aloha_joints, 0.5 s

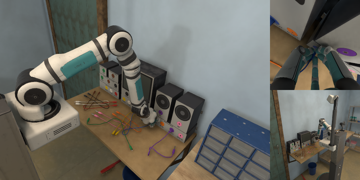R joints 21 59 108 -29 -29 117, 651 -159 56, 65 0 -76, -23 -95 -20, 16, tips 0 -16 147, 14 -5 147, 9 13 147, -10 14 147, -16 -6 147. Torso joints 894. Base. Camera -96 -623 853, 63 55 -55, 69 -72 7
[0.358, 1.024, 1.881, -0.500, -0.500, 2.047, 0.10, 0.000, -0.016, 0.147, 0.014, -0.005, 0.147, 0.009, 0.013, 0.147, -0.010, 0.014, 0.147, -0.016, -0.006, 0.147, 0.894, 0.000, 0.000, 0.000]

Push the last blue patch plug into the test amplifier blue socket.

[0.397, 1.102, 1.933, -0.434, -0.855, 1.936, 0.10, 0.000, -0.016, 0.147, 0.016, -0.005, 0.147, 0.009, 0.013, 0.147, -0.014, -0.007, 0.138, -0.005, 0.014, 0.137, 0.894, 0.000, 0.000, 0.000]
